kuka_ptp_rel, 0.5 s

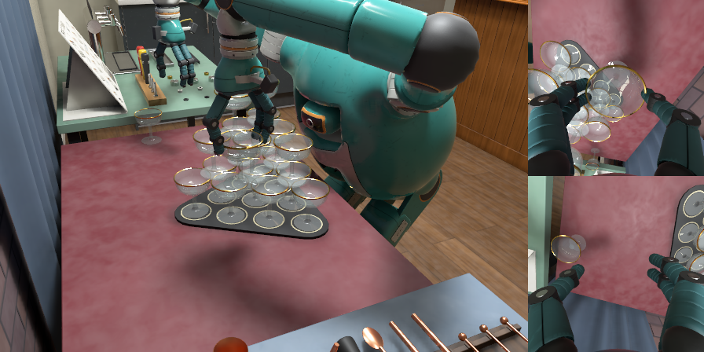R joints 128 106 -72 125 116 -99 -53, 385 -323 953, 0 1 -100, -23 97 1, 91, tips 0 -55 146, 12 54 147, -12 54 147. L joints 139 73 -80 109 -65 96 76, 460 159 974, 1 0 -100, 99 12 1, 71, tips 0 45 145, 12 -43 147, -12 -43 147. Torso joints 328. Base. Camera 803 760 1290, -48 -73 -49, -84 54 1

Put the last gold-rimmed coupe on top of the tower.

R: PTP_REL {A1 -8.86, A2 7.29, A3 -5.17, A4 -9.12, A5 -7.31, A6 6.83, A7 -18.20}
R: GRIP(92.3)
L: PTP_REL {A1 10.21, A2 -3.93, A3 3.78, A4 6.39, A5 11.33, A6 1.61, A7 14.66}
L: GRIP(56.2)
SET_torso({t1 -0.9})
